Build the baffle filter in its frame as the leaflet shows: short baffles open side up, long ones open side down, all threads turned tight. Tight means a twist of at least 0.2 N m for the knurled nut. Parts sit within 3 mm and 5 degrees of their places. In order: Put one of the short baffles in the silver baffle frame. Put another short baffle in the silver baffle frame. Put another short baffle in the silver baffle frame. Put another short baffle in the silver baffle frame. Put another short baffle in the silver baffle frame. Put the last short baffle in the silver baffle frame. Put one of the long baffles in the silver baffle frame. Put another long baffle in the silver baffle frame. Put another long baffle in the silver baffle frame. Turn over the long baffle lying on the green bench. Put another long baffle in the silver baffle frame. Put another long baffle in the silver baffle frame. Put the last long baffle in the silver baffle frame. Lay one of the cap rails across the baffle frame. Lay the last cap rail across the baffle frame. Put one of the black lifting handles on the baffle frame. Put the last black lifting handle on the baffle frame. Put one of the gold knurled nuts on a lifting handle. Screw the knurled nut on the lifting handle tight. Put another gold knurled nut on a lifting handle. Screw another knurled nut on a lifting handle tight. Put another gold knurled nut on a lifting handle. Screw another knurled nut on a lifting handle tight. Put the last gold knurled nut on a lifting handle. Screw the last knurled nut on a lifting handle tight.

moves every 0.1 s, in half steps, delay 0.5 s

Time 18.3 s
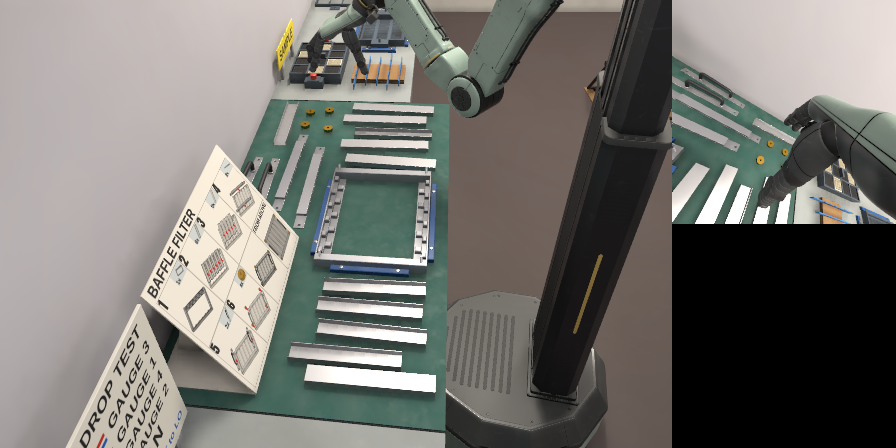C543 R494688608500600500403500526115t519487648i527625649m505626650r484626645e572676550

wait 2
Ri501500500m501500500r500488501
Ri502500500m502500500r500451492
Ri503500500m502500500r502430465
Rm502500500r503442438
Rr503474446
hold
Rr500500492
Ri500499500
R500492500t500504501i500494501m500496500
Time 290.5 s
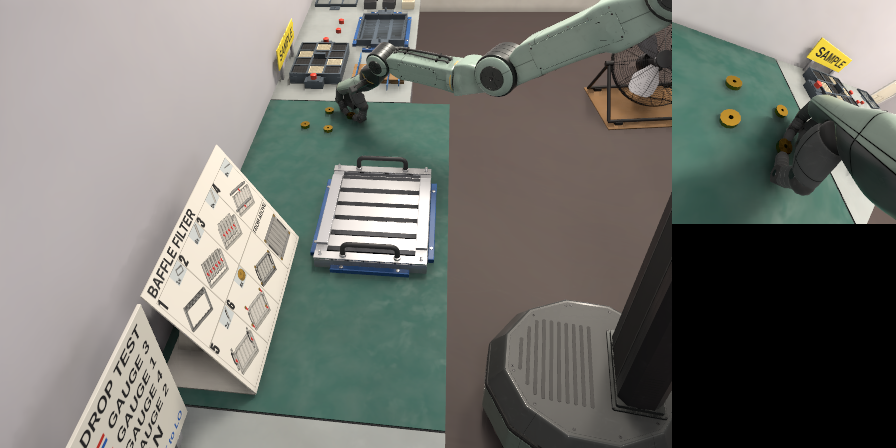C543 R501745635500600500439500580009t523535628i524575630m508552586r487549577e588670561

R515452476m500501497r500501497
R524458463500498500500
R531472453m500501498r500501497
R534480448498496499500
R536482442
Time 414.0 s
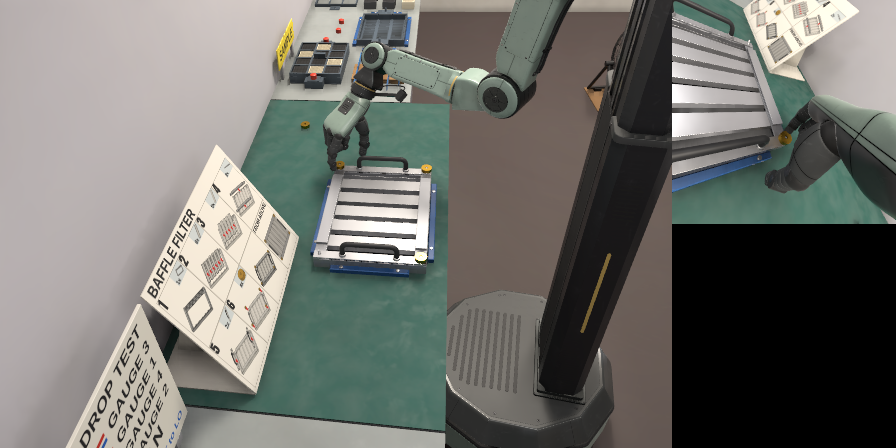C543 R498732568500600501420501440050t519510649i518606650m508553589r487549580e585668536

R510500510
R513500506i503491500
R514500505
R514502505i503496500
R513502502i502500500
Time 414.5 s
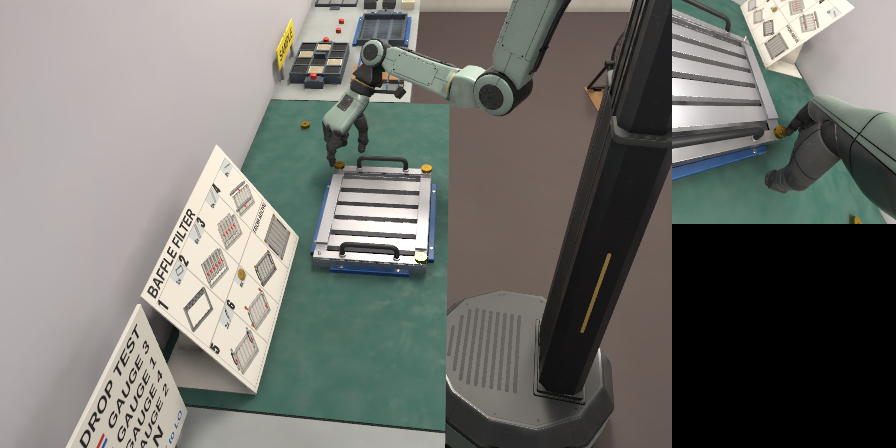C543 R498731572500600501420500440049t519510649i517604650m508553589r487549580e584668537

R513500499i502502500
R514500498i501504500
R512502496i500505500
R511502495i500505500
R509500494i500506501
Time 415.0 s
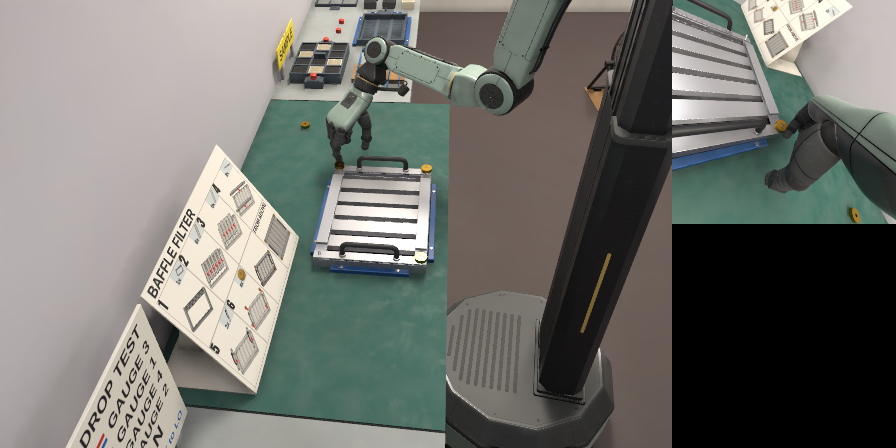C543 R500731574500600501420500441044t520510649i520594650m508553589r487549580e584668538

R509500494i500506501
R509500491i500506500
R508500489i500506500
R505500486
R502500487i500506500
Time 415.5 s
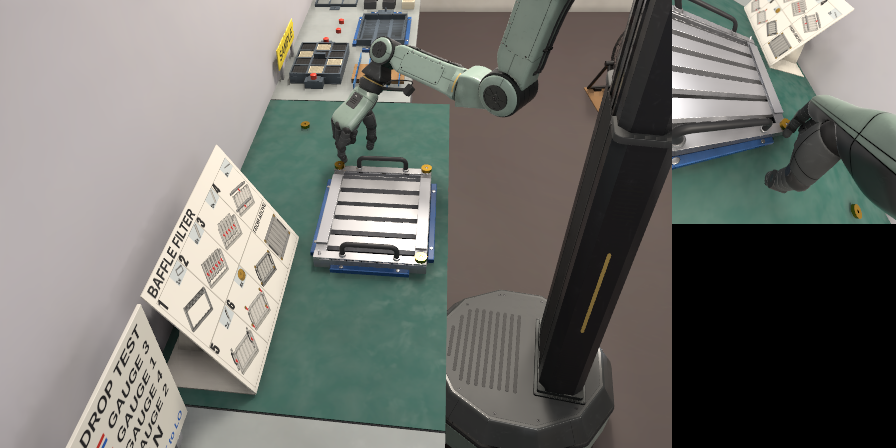C543 R503731574500600501420500440045t520510649i520597650m508553589r487549580e586668536

R501500488i500506499
R499502487
R498502486i500507499
R495502487
R492500487i500510500
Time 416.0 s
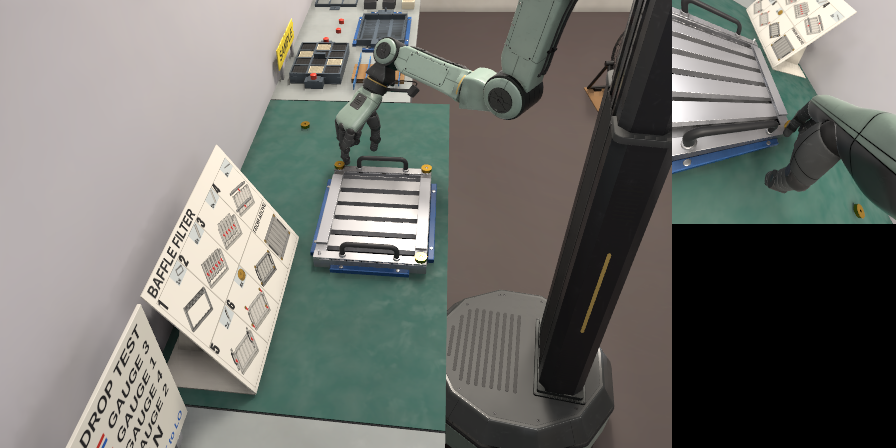C543 R506731572500600501420501440047t519510649i520600650m508553589r487549580e589669534

R492500487
R488500489i499512500
R484500491i499511499
R486500495
R487498498i498506499
